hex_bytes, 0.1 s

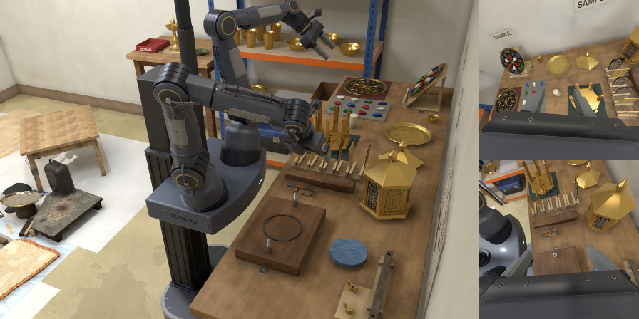R 162 694 1095, 23 82 52, 85 10 -52, 110. L 312 590 1653, 70 70 -11, -46 33 -83, 56. Base. Camera 971, -3 54 84, 100 6 0

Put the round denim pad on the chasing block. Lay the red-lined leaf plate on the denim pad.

75F8F488D7277939BF00080580A8C87BF7C59E48FF800800800
